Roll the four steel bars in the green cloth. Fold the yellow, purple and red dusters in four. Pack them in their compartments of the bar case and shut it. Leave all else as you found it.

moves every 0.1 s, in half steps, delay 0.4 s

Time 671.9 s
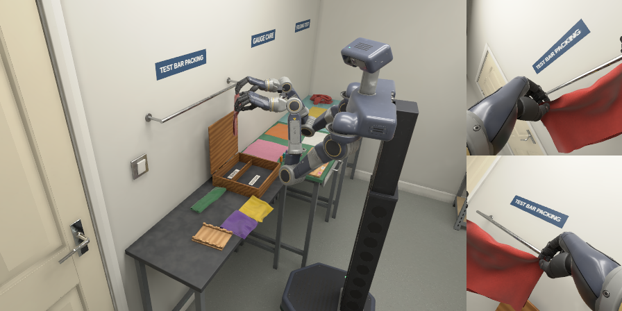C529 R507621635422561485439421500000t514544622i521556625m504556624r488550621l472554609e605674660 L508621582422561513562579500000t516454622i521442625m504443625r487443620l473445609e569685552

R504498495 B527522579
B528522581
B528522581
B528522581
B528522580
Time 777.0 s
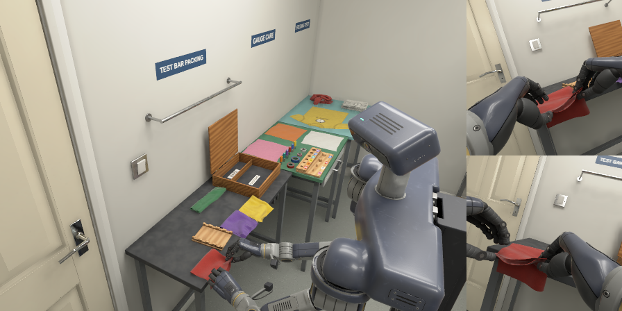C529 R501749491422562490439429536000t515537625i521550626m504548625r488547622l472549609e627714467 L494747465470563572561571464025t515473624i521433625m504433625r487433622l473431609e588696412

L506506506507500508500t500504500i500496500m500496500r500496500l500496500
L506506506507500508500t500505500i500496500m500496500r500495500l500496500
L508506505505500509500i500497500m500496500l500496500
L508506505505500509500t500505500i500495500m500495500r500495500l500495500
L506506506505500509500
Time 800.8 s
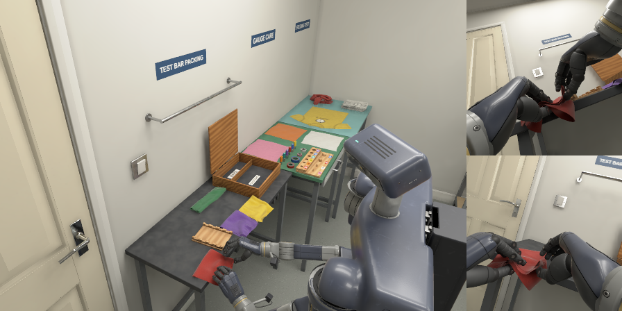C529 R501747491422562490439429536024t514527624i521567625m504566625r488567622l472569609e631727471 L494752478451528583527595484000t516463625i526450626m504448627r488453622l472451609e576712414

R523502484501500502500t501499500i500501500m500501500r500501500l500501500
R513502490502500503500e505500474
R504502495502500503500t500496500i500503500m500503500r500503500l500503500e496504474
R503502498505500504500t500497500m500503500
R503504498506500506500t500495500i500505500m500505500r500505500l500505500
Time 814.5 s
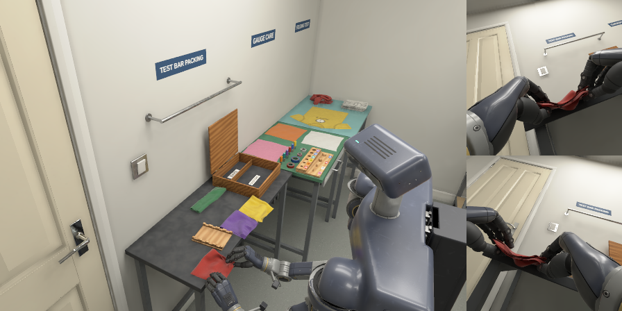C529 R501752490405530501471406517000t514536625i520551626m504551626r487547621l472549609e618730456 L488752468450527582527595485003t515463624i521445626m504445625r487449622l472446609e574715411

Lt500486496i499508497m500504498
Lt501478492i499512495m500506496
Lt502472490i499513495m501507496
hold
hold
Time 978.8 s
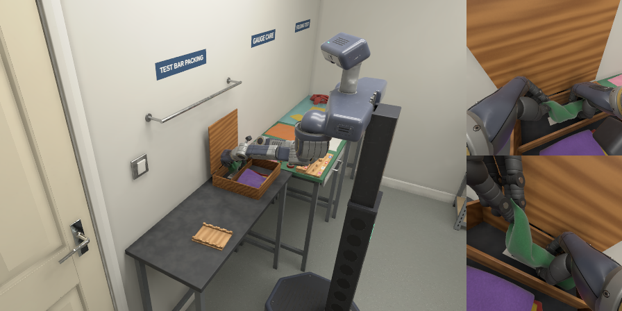C529 R510746669478597490413486547008t515529624i522553626m505551626r487553623l472563609e605692616 L501724647514586549587514452000t514457624i523446627m504451625r488453621l472451609e578667564

Rt501499499i499506498m500511499r500506500l500505500 L495510496
Rt501497499r500503500 L495508499
R500492500t501495499m500510499 L496506498
Rt501492500i501498501 L498504497
Rt500489501i501496502r500499500 L500502496
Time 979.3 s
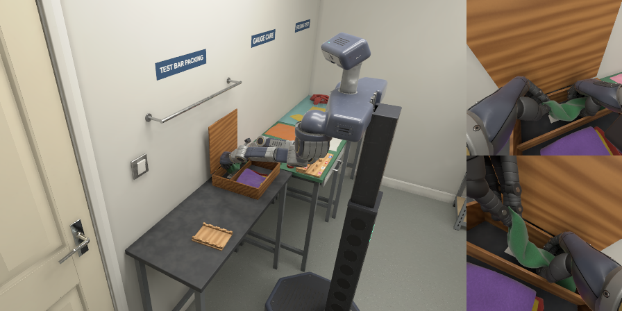C529 R510745669479597490413486547022t515530625i520569625m504565625r488566622l472567609e605692615 L500727647514586549587514452000t514457624i523446627m504451625r488453621l472451609e576668563

Rt500487501m500510500 L500500496
Rt500485501
Rt500483502i500497500m499512501
Rt500481502
Rt500480502m499513501
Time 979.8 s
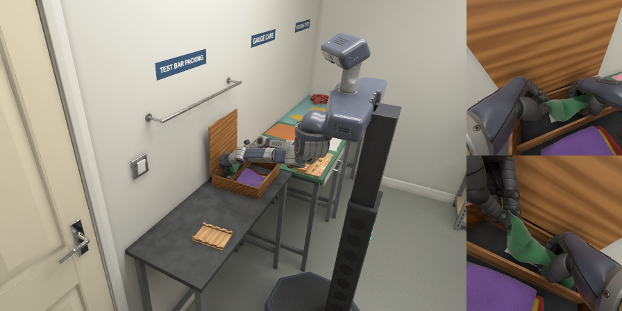C529 R510746669479597489413486547018t516534623i521570626m504566624r488568621l472570609e605692616 L499729647514586549587514452000t514457624i523446627m504451625r488453621l472451609e574669563

Rt500479502m499514502
R501492497t500478502m499515502
Rt500476502m499516502 L500496496
Rt500476501i500498499
Rt500475501m499517501
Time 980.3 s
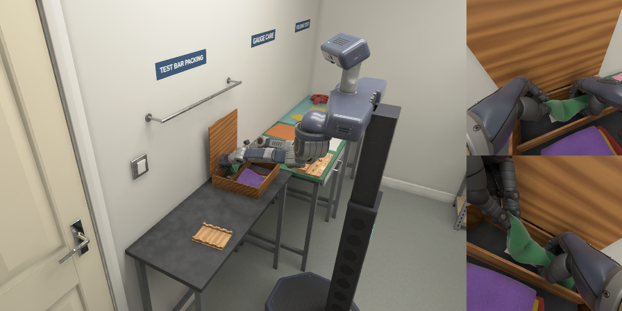C529 R510745669479597490413486547018t515533623i521568626m504564624r488568621l472570609e605692615 L498729647514586549587514452000t514457624i523446627m504451625r488453621l472451609e574669563

Rt500475501
Rt500475501m500518501
Rt501474501m500519501
hold
Rt501473501m499520501
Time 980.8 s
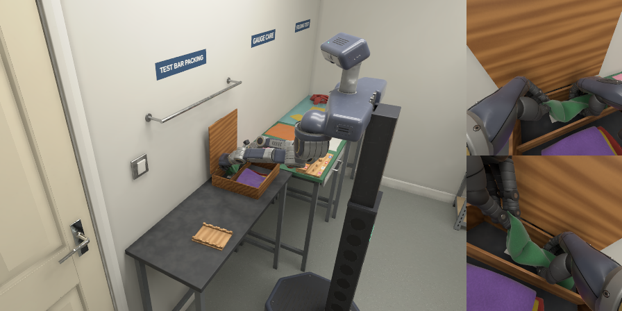C529 R509745669478597490413486547020t515531623i521568625m504565625r488568621l472570609e605692615 L498729647514586549587514452000t514457624i523446627m504451625r488453621l472451609e574669563

hold
Rt501472501m499521501
Rm499522500
hold
Rt501471500m499523500
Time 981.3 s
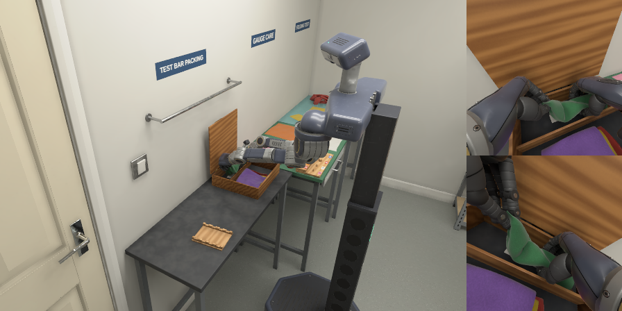C529 R509745669478597490413486548020t515531623i521568625m504565625r488568621l472570609e605692615 L498729647514586549587514452000t514457624i523446627m504451625r488453621l472451609e574669563

Ri499499499
Rt501470500m499524500
Rt501468500i499499500m499525500
Rt500476501i500501500m500514501r500498500l500498500
Rt499492501i501498500m500503500r500494500l500494500
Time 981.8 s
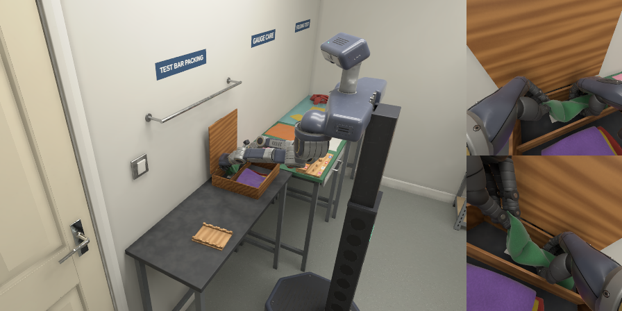C529 R509745669478597490413486548019t516532623i521568625m504565625r488568621l472570609e605692615 L498729647514586549587514452000t514457624i523446627m504451625r488453621l472451609e574669563

Rt500502499i501494499m500498499
Rt501511496i500490498m500495498
Rt501509498i500493499r500497500l500497500
Rt500505499i500497499m500496499
Rt499496501i500502500m500498500r500497500l500498500
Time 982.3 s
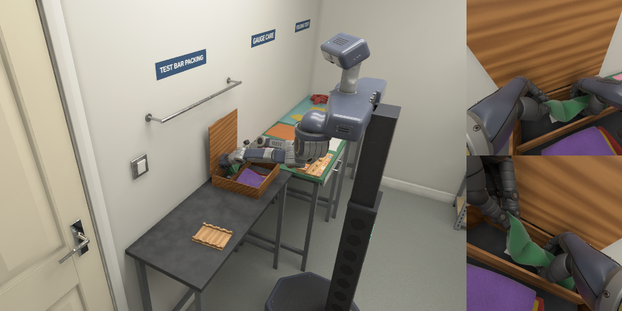C529 R509745669479597490413486548019t516533623i521568625m504565625r488564621l472566609e605692615 L498729647514586549587514452000t514457624i523446627m504451625r488453621l472451609e574669563

Rt499494502i500503501r500497500l500498500
hold
hold
Rt499501500i500499500m500498500r500497499l500499500
hold
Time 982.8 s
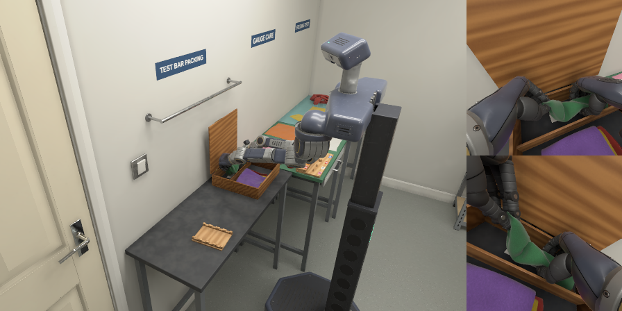C529 R510745669479597490413486547017t516531623i521564624m504563625r488562622l472562609e605692616 L498729647514586549587514452000t514457624i523446627m504451625r488453621l472451609e574669563

Rl500499500
Rt499502500i500499500m500498500r500497499l500499500
hold
Ri500499500r500497500l501499500
Rt500503499i500499500m500498500r500496500l501498500
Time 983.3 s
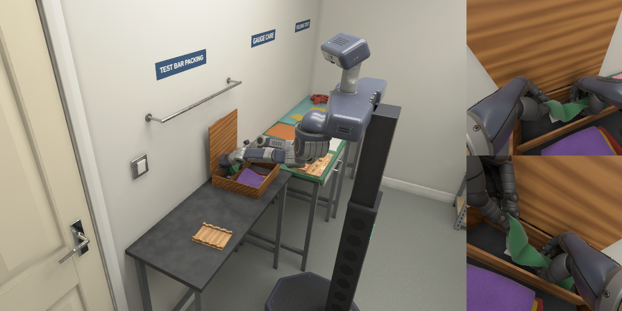C529 R509745669479597490413486547021t516528625i521565625m504562625r487560622l472560609e605692616 L498729647514586549587514452000t514457624i523446627m504451625r488453621l472451609e574669563

Ri500498500m500497499
Rl500499500
hold
hold
hold
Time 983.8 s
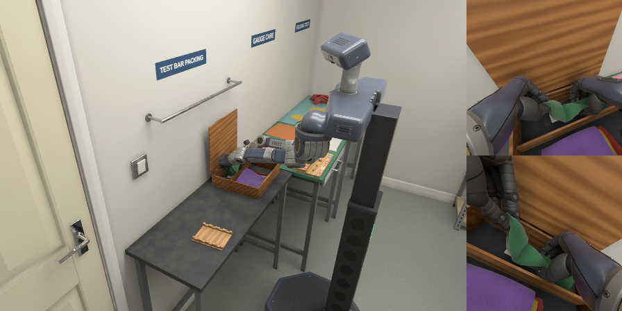C529 R509745669479597490413486547019t516528625i521564625m504561626r487560623l473558609e605692616 L498729647514586549587514452000t514457624i523446627m504451625r488453621l472451609e574669563

hold
hold
hold
hold
hold
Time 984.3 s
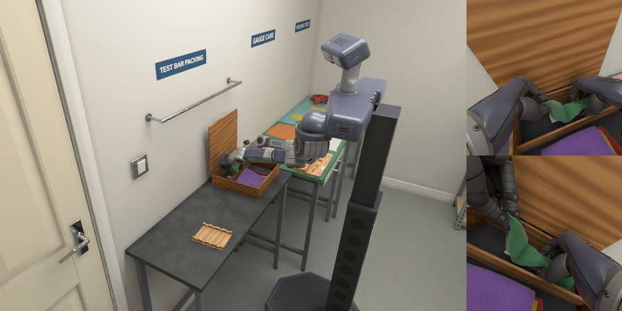C529 R509745669479597490413486547018t516528625i521563625m504560625r487559623l473558609e605692616 L498729647514586549587514452000t514457624i523446627m504451625r488453621l472451609e574669563

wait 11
R503494498501500502500
R503490498m500499500
R502486496501500502500t499501500i500502500m500501500r501500499l500503500
R502484496t499500500i500503500m500504500r501504499l500507500
R501484497502500503500t499494500i500509500m500511500r500514499l500515500
R500484500503500505500t500499499i500502500m500506500r500508500l500508500 L498498497
R501488497t500492499i500508500m500510500r500510500l500510500 L498500497
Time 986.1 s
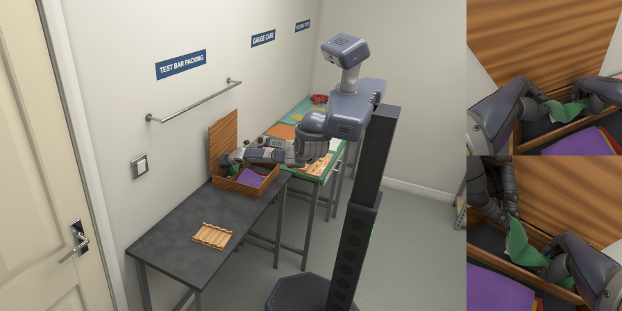C529 R510744669478597490413485547018t516528625i521563625m504560625r487559623l473558609e605692615 L498729647514586549587514452000t514457624i523446627m504451625r488453621l472451609e574669563

R502492496502500503500t500498500i500501500m500502500r500503500l500503500 L500500496
R502492496503500505500t500494500i500506500m500506500r500507500l500507500 L500502496
R501492497 L500502496
R501494497501500502500 L498502497
R501494497 L498504497
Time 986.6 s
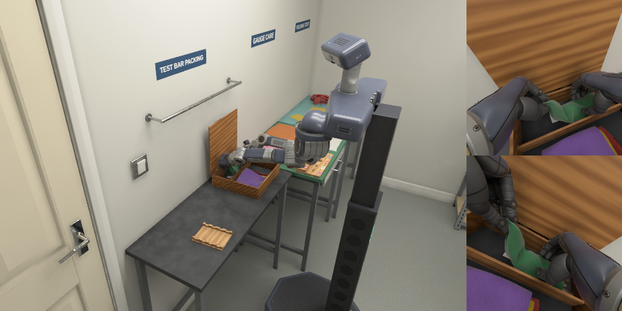C529 R510741669475597492413482546033t515523624i521571625m504571625r488571622l472573610e607693614 L498729647514586549587514453000t514457624i523446627m504451625r488453621l472451609e573669563

R501494497 L498504497
L500502496
hold
hold
hold
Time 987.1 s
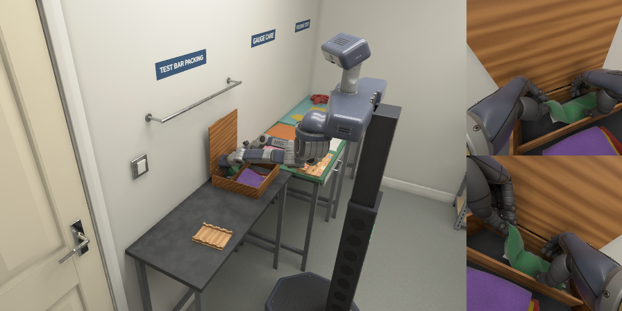C529 R510739669473596493414479546041t515519624i521575625m504575625r487576622l472578610e607693614 L497730647514586549587514452000t514457624i523446627m504451625r488453621l472451609e572669563

hold
L501500497
hold
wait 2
R502480496502504499500 L500500496
R506462494501510497500 L500500496498498501500
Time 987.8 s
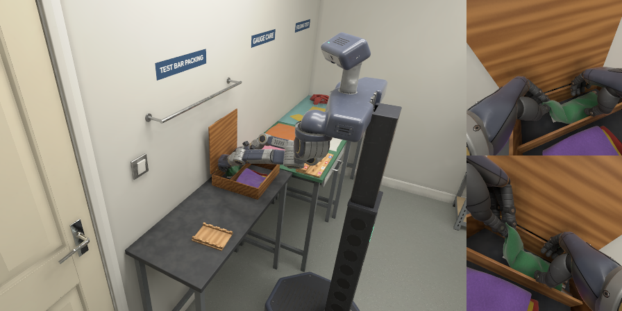C529 R510739669473596493414479546041t515519624i521575625m504575625r487576622l472578610e607693614 L497731646514586549587514452000t514457624i523446627m504451625r488453621l472451609e572669562

R508448493501516497500 L499500494
R509442492501520495500 L499500494497500502500
R511454491500524493500 L496502493t505469484i496524489m501509495
R509472492499526494500 L496502493498500504500t504476490i497520492m500507497
R510488494497526495500 L496502493496498505500t503482493i497517494m500505498
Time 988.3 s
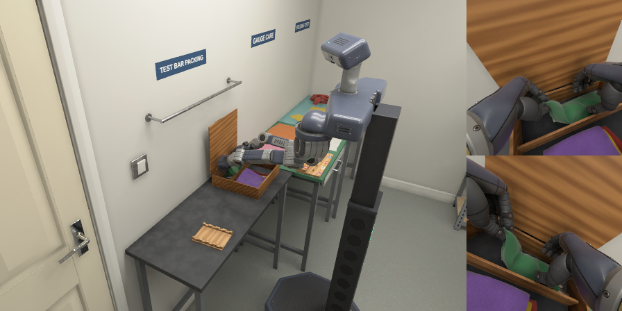C529 R510734669474596494416480550041t515519624i521575625m504575625r487576622l472578610e608694612 L497731646513586549587513453000t514457624i523446627m504451625r488453621l472451609e572669563

R510494494494526494500 L496500493i498518493
R513498495492526495500 L499500494497498502500
R513498495492528495500 L497500490495498503500m501505497
R513500495494528494500 L498500492
R512498497494526494500 L498500492497500502500
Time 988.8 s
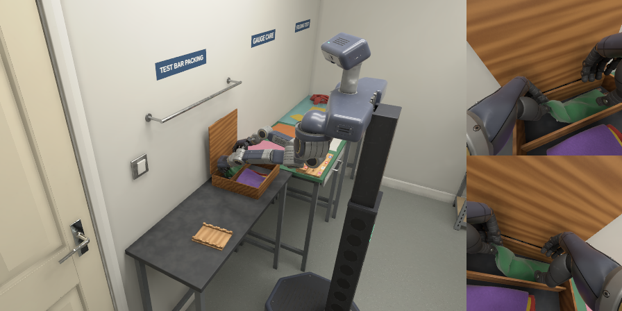C529 R513726668478597499427484567041t515519624i521575625m504575625r487576622l472578610e608694609 L496732645510588546587514453000t514458625i520445627m503452625r488453621l472451609e572669563

R513498499492526495500 L498498492497500502500
R512498497494526497500 L498496492497500502500
R515498498495526496500 L497498490495498503500
R515498498494526494500 L497498490
R514498501492526495500 L498498492497500502500
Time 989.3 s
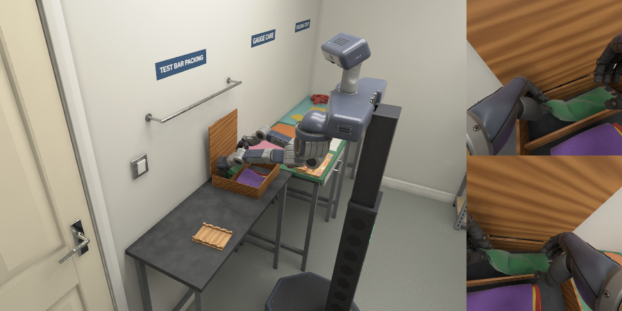C529 R517726667482598497446493584041t515519624i521575625m504575625r487576622l472578610e607694607 L495733643508590543587514453000t514458625i522445627m504451626r488453621l472451609e572668563

R514498501492526495500 L498498492495500503500
R514498501494526494500 L498496492
R517498502494526494500 L497498490497500502500
R518498503492526495500 L497498490495500503500
R518500503492526495500e485492514 L497496490497498502500
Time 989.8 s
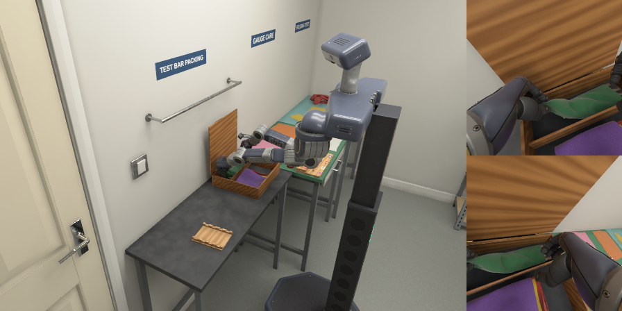C529 R520726667485599495469500595041t515519624i521575625m504575625r487576622l472578610e604693607 L494733642506592540587514453000t514458625i522445627m504451626r488453621l472451609e573667564

R515500503494524494500 L498496492497498502500
R514498504495520496500 L498498492497500502500
R510498501496516498500
R509498499498512497500 L498496492498500501500
R506498499499508498500
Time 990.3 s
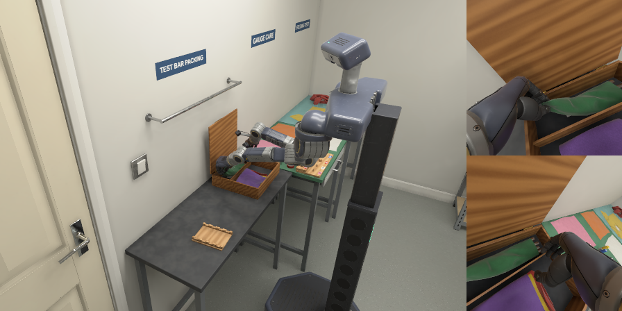C529 R525726668488599492494508600041t515519624i521575625m504575625r487576622l472578610e600692608 L493733640504593536587514453000t515458625i522446627m504451626r488453621l472451609e573667564

Lt503477490i497520492m500506497
L502498496t503478491i497519493
Lt502480492i497517493m501505497
hold
Li494513495
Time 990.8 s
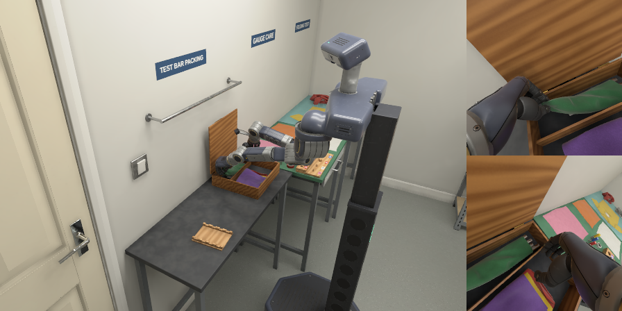C529 R527726670490599490508511599041t515519624i521575625m504575625r487576622l472578610e598691610 L492733639503594534587514453000t515458625i522446627m504451626r488453621l472451609e573666565

hold
Lm500506497
Rt502500500i500502500
Rt524512500i501515500m500509502r500502500
Rt546533489i502538494m500534502r499512501l498507499
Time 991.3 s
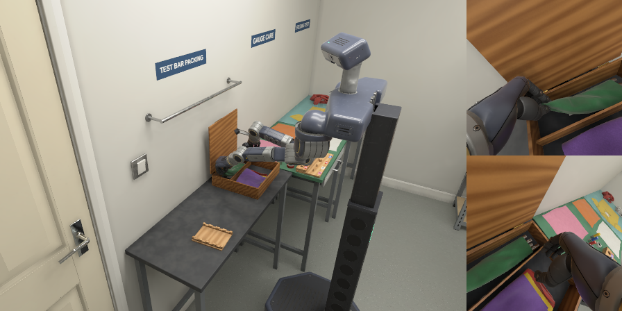C529 R527726670489599490508511599041t515519624i521575625m504575625r487576622l472578610e598691610 L492733639503594534587514453000t514458625i525448626m504451625r488453621l472451609e573666565

Rt550553472i504556479m500556492r497544494l494520494
Rt526564458i505551472m501558481r496560480l490534485
Rt494556459i503528480m501537481r496549476l491533481
Rt484534475i501510490m501516488r498524483
Rt493511491i500501498m500504496l498508493
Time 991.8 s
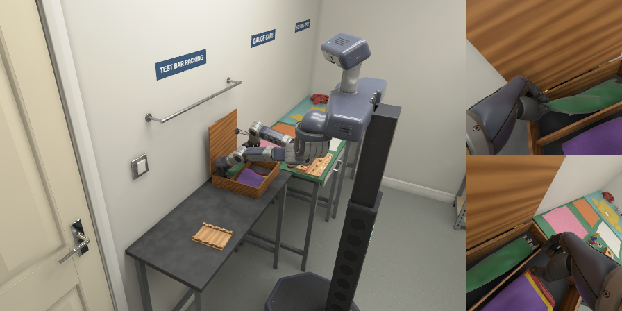C529 R527726670489599490508511599045t540530624i522593625m504588628r487580622l472579609e598691610 L492733639503594534587514453000t514458624i524448626m504451625r488453621l472451609e573666565

Rt499497504i501495505m500485509r500496504l499501499
Rt495489513i502485513m500431515r502461521l501488508
Rt485484517i503479516m501399481r506411507l509444513
Rt476483514i502478515m501418447r507404461l516421483
Rt479488506m501464447r505439441l514438458
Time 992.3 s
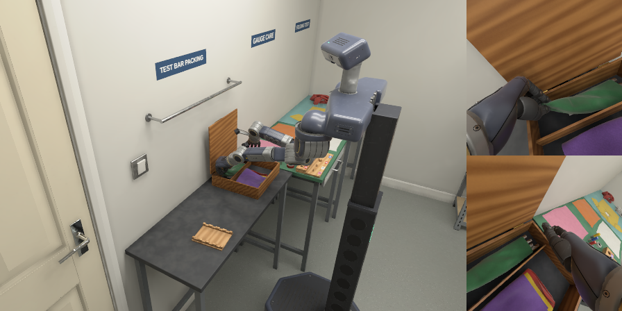C529 R527726670489599490508511599027t559602575i526642599m504646608r483643600l461619590e598691610 L492733639503594534587514453000t514458624i524448626m504451625r488453621l472451609e573666565

Rt487494502m500494474l510476455
Rt496498499i499494503m500499493r500500486
Rt500497501m500501494r500501494l501501493
Rr500501496l500501497
Rt500498501i500499500
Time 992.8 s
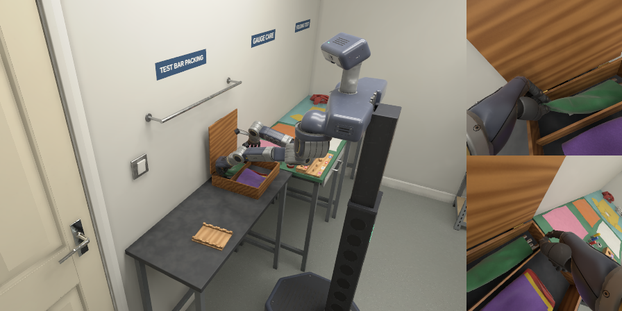C529 R527726670489599490508511599000t537582595i529616619m505540575r490537577l475539578e598691610 L492733639503594534587514453000t514458624i524448626m504451625r488453621l472451609e573666565

Rt500499500l500500499
hold
hold
hold
hold
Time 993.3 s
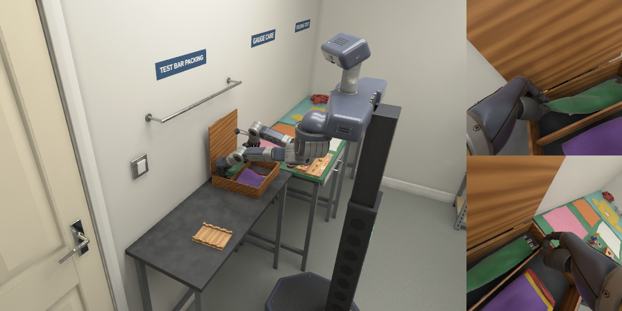C529 R527726670489599490508511599000t533578595i528610622m505540564r490537559l478538554e598691610 L492733639503594534587514453000t514458624i524448626m504451625r488453621l472451609e573666565

hold
hold
hold
hold
hold
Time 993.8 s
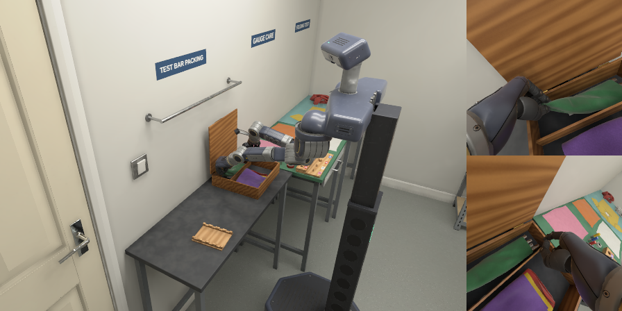C529 R527726670489599490508511599000t533578595i529610621m505540564r490537559l478538554e598691610 L492733639503594534587514453000t514458624i524448626m504451625r488453621l472451609e573666565

hold
hold
hold
hold
hold
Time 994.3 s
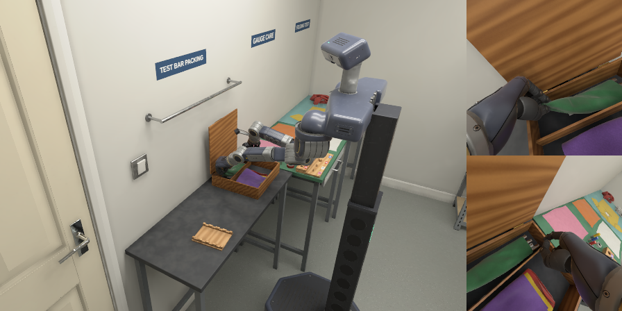C529 R527726670489599490508511599000t533578595i529610621m505540564r490537559l478538554e598691610 L492733639503594534587514453000t514458624i524448626m504451625r488453621l472451609e573666565

hold
hold
hold
hold
hold
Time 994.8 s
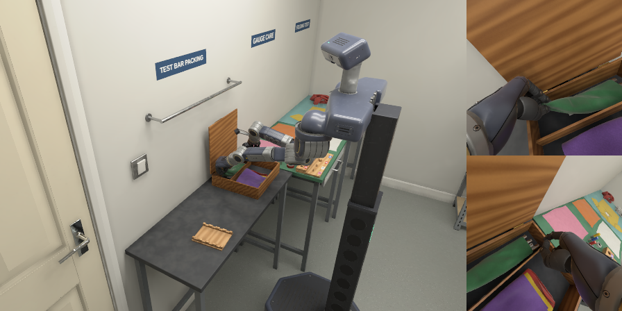C529 R527726670489599490508511599000t533578595i529610621m505540564r490537559l478538554e598691610 L492733639503594534587514453000t514458624i524448626m504451625r488453621l472451609e573666565

hold
hold
hold
hold
hold
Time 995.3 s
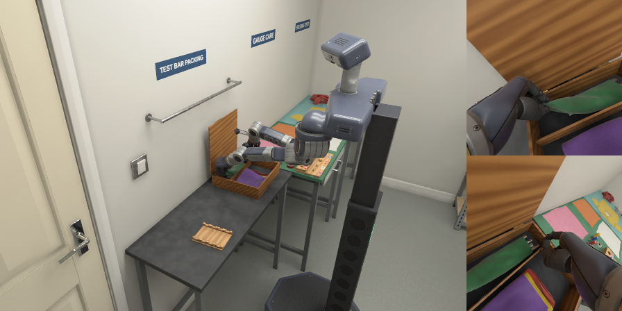C529 R527726670489599490508511599000t533578595i529610621m505540564r490537559l478538554e598691610 L492733639503594534587514453000t514458624i524448626m504451625r488453621l472451609e573666565

hold
hold
hold
hold
hold
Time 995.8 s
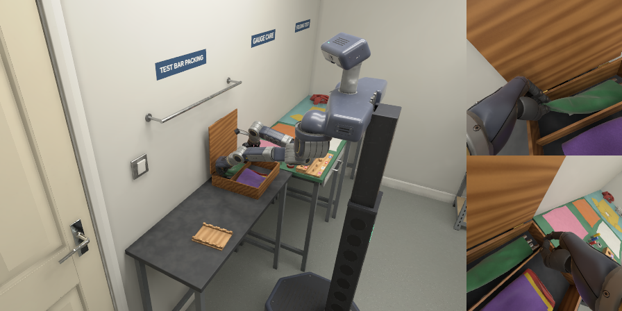C529 R527726670489599490508511599000t533578595i529610621m505540564r490537559l478538554e598691610 L492733639503594534587514453000t514458624i524448626m504451625r488453621l472451609e573666565

hold
hold
hold
hold
hold
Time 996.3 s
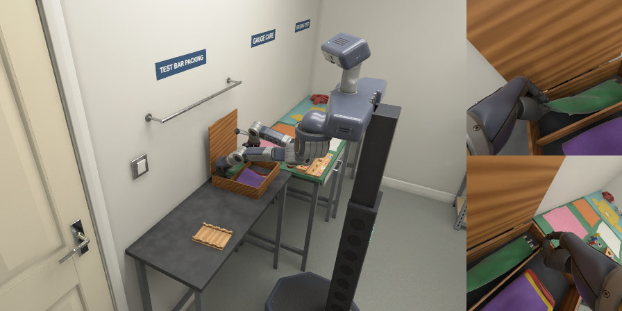C529 R527726670489599490508511599000t533578595i529610621m505540564r490537559l478538554e598691610 L492733639503594534587514453000t514458624i524448626m504451625r488453621l472451609e573666565

hold
hold
hold
hold
hold
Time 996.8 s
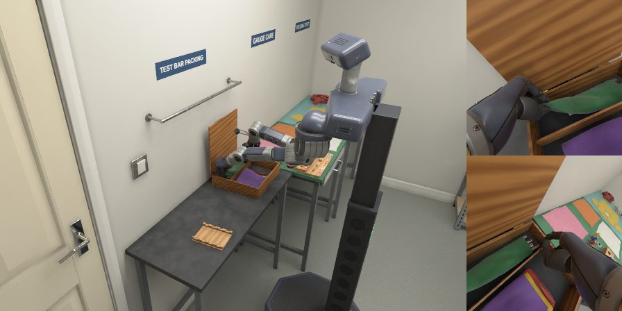C529 R527726670489599490508511599000t533578595i529610621m505540564r490537559l478538554e598691610 L492733639503594534587514453000t514458624i524448626m504451625r488453621l472451609e573666565

hold
hold
hold
hold
hold
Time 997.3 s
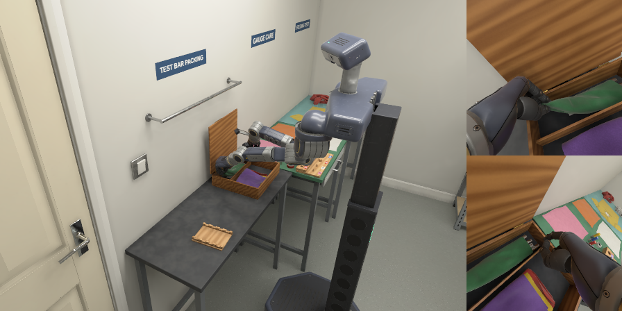C529 R527726670489599490508511599000t533578595i529610621m505540564r490537559l478538554e598691610 L492733639503594534587514453000t514458624i524448626m504451625r488453621l472451609e573666565

hold
hold
hold
hold
hold
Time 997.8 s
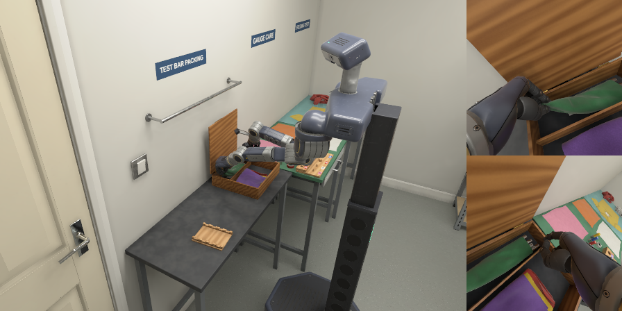C529 R527726670489599490508511599000t533578595i529610621m505540564r490537559l478538554e598691610 L492733639503594534587514453000t514458624i524448626m504451625r488453621l472451609e573666565

hold
hold
hold
hold
hold
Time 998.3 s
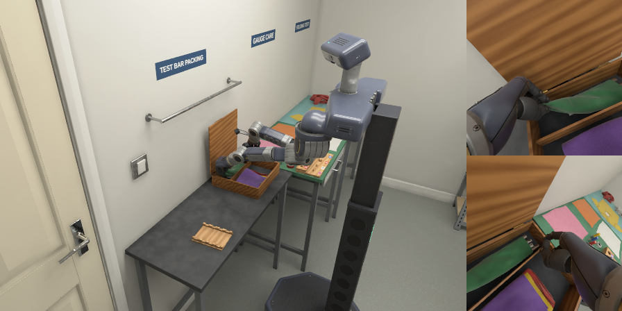C529 R527726670489599490508511599000t533578595i529610621m505540564r490537559l478538554e598691610 L492733639503594534587514453000t514458624i524448626m504451625r488453621l472451609e573666565

hold
hold
hold
hold
hold
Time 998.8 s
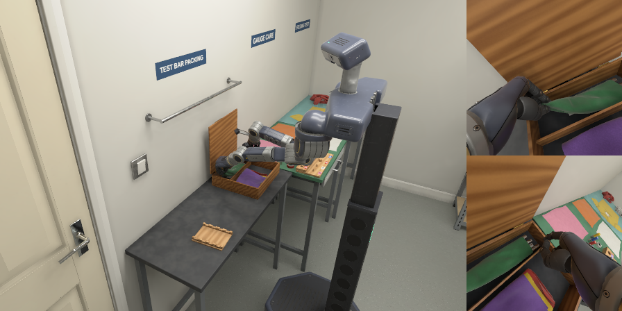C529 R527726670489599490508511599000t533578595i529610621m505540564r490537559l478538554e598691610 L492733639503594534587514453000t514458624i524448626m504451625r488453621l472451609e573666565

hold
hold
hold
hold
hold
